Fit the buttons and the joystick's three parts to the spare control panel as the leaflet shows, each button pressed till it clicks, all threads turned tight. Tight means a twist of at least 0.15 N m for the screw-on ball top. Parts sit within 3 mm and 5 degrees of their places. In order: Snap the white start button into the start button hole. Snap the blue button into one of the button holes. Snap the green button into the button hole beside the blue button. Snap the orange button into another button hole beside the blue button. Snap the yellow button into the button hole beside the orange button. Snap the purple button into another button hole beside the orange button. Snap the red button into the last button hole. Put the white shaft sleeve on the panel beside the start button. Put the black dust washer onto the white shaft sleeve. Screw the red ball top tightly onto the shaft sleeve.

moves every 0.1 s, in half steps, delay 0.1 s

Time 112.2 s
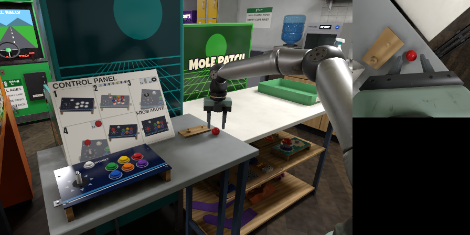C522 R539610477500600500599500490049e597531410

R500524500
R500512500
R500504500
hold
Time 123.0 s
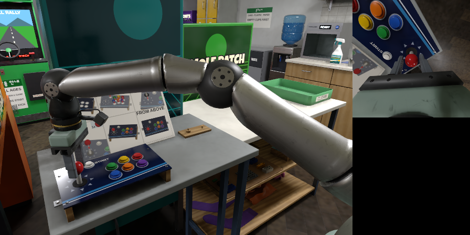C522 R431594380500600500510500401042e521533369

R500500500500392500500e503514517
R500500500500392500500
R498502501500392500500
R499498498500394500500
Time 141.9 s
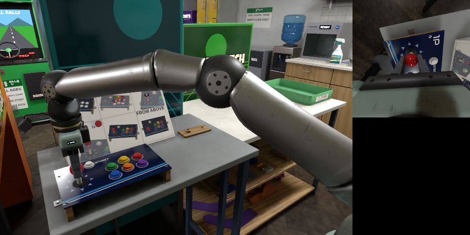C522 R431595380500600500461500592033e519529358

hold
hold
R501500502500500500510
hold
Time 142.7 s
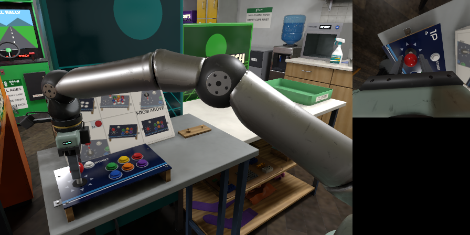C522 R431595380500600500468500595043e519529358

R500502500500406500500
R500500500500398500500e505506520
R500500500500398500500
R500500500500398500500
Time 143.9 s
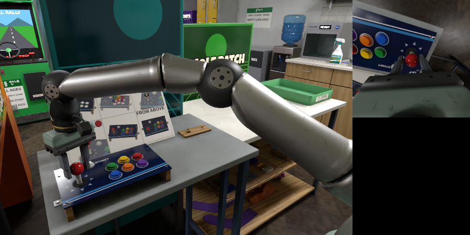C522 R432595380500600500448500414043e521532368

R499500498500398500500
R501500502502398499500
R501500502502398499500
R499500498500398500500e502512515
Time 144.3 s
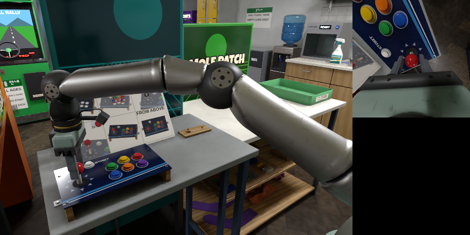C522 R432595380500600500524500403043e521534370

R500500500500398500500
R501500502500398500500
R499500498500398500500
R500500500500400500500
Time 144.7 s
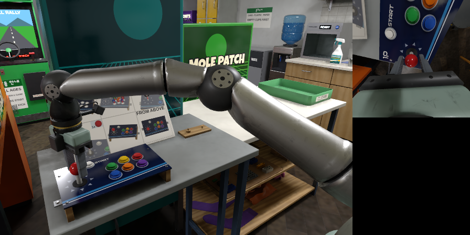C522 R431595380500600500590500457043e522536373

R500500500500398500500
R500500500500398500500e500514516
R500500500500422500500
R498502501500462500500
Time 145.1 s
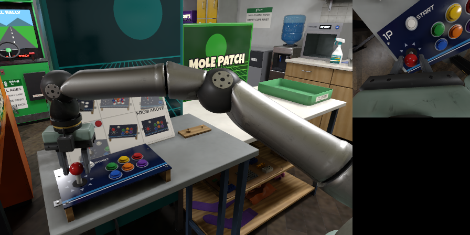C522 R431595380500600500598500521043e522538375

hold
R500500500
R501498502500502500482
hold
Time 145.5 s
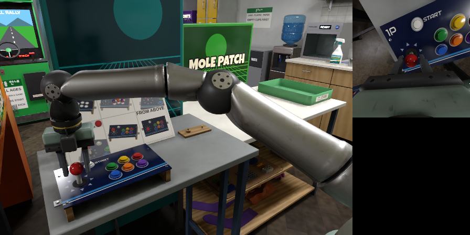C522 R431595380500600500595500530043e522539376

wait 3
R502500499500500500490
hold
hold
R502500499500544500500
R502500499500588500500
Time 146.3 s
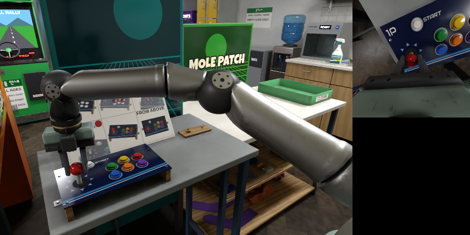C522 R431595380500600500597500526033e522539376

R502502499500602500500
R500502500500602500500
R500502500500602500500
R500502500500602500500
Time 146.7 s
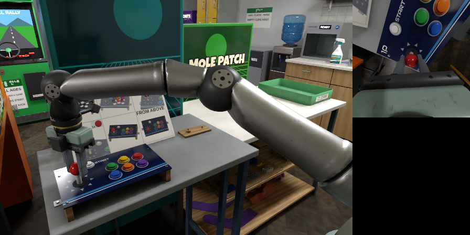C522 R431595380500600500587500451033e522536373

R500502500500602500500e498494492
R500502500500602500500
R498502501500602500500
R498502501500602500500
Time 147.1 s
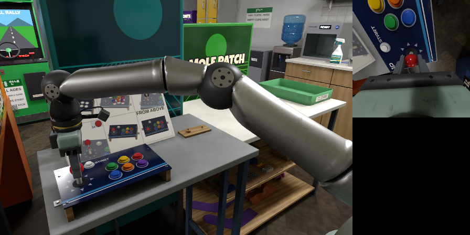C522 R432595380500600500527500404033e522534371

R498502501500602500500
R498502501500602500500
R499502503500602500500e498496492
R499502503500602500500
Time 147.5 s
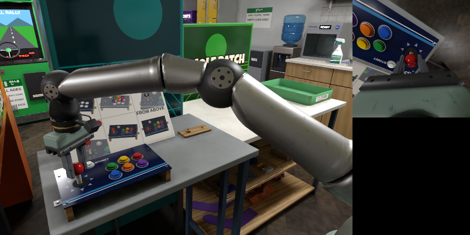C522 R432595380500600500451500413033e521532368

R499502503500602500500
R499502503500602500500
R499502503500602500500
R499502503500604500500
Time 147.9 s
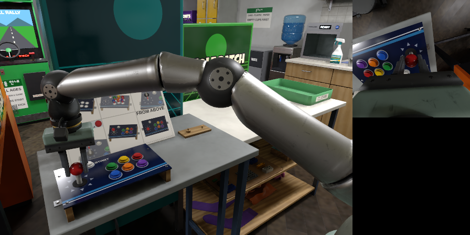C522 R431595379500600500404500472033e520531365

R500502504500602500500
R500502504502602499500e498498492
R502502503502604499500
R502502503500602500500
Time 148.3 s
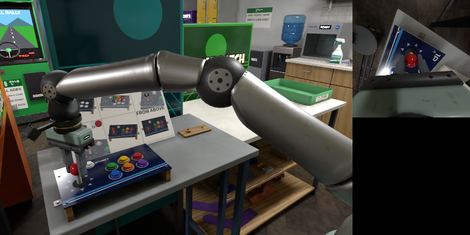C522 R431595379500600500413500548033e520530362

R502502503500604500500
R502502503502598499500
R501502502502562499500
hold
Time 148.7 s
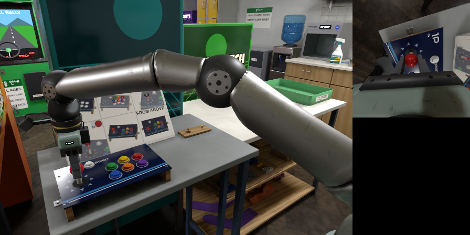C522 R431595380500600500465500594033e519529359

R501502502500504500500
hold
R501502502500502500510
hold
hold
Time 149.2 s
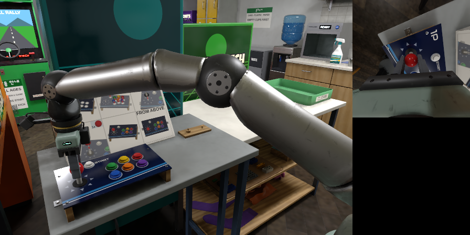C522 R432596380500600500470500595042e519528358

hold
R499500498500492500500
R499500498500454500500
R500500500500416500500
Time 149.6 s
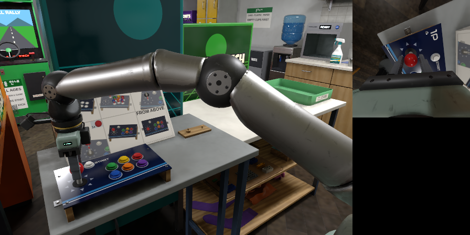C522 R431596380500600500468500595042e519529358

R500500500500400500500
R500500500500396500500
R500500500500396500500
R500500500500404500500e503510521
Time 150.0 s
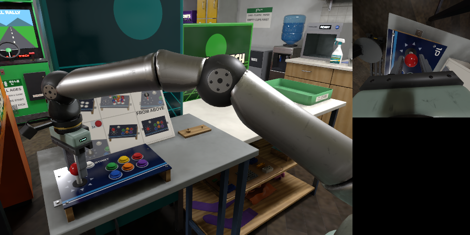C522 R431596380500600500414500550042e520529361

R500500500499440498500
R499498503500480500500
R499500498
R502500499500500500482
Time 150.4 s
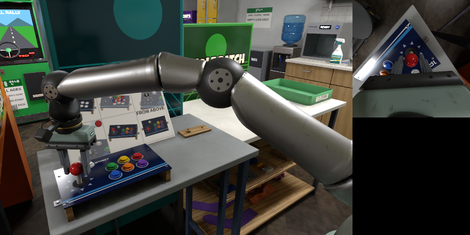C522 R431596380500600500400500506042e520531364

R500500500
hold
hold
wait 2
R500500500500544500500
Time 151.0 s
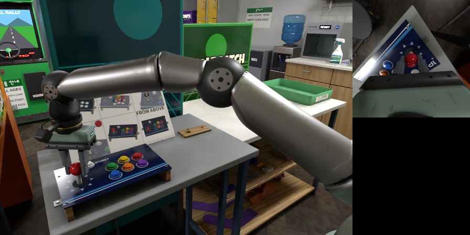C522 R431596380500600500400500506033e520531364

R500500500500590500500
R500500500500606500500
R500500500500606500500
R500500500500608500500
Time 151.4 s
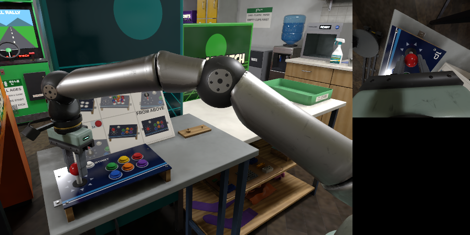C522 R431596380500600500416500555034e520530361

R500500500500602500500
R498500501500564500500
hold
hold
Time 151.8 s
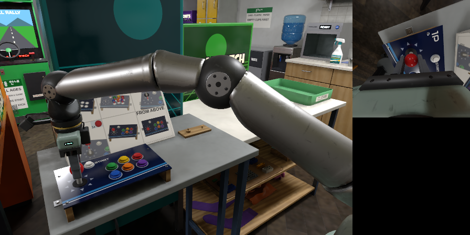C522 R431596380500600500467500594033e519529358

hold
R501500502501504502517
hold
R500500500500502500500
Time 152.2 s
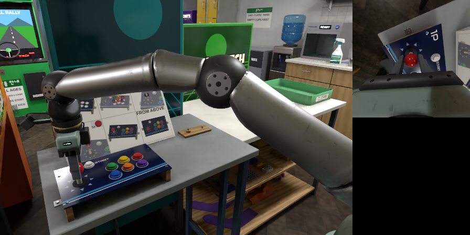C522 R432596380499600500470500595050e519529358

hold
R499492498
R500480500
R503458501
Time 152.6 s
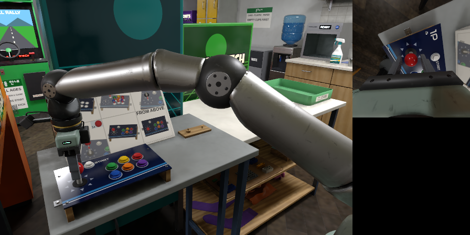C522 R431594380500600500470500595050e519529358

R506434499
R519422494500500500522
R537426488e537448497
R543442487500500500512
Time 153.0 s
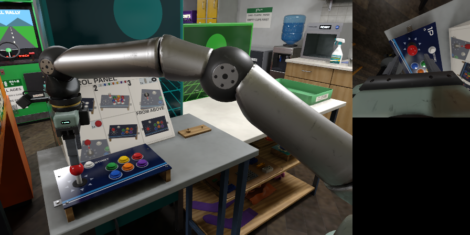C522 R434580379500600500470500595072e521525356

R535464489
R519484494
R508494498
hold
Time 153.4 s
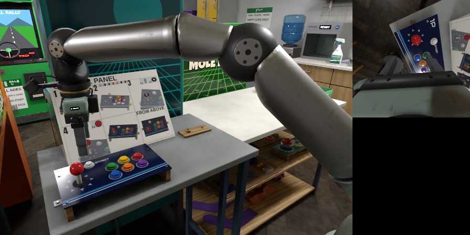C522 R441573377499600500470500595080e529515356

hold
hold
hold
hold
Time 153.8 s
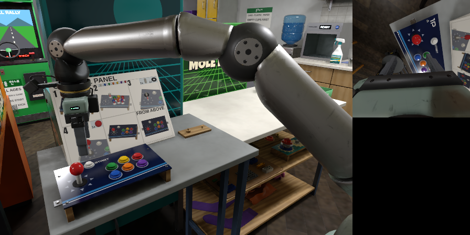C522 R441573377499600500470500595080e529515356

hold
hold
hold
hold
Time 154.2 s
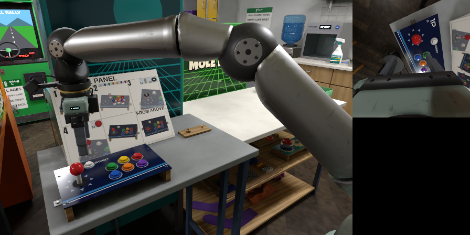C522 R441573377499600500470500595080e529515356

done
